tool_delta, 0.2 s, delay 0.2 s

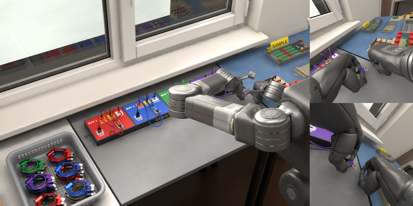R 443 1154 1322, -3 97 23, 1 -23 97, 0, tips 16 41 106, 19 50 107, 7 45 62, -10 44 56, -22 42 51. L 383 1131 1313, 41 91 -4, -15 3 -99, 2, tips 21 -36 107, 18 -62 108, 6 -45 62, -10 -42 56, -22 -42 51. Base. Camera 1160, 0 67 75, 100 0 0

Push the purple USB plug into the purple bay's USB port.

R495500498499497500501t502507495i501493495m500501498r500501498l500501498 L484527448502459531498t501475480i506525482m500500500r499499499l500500500 B500500500
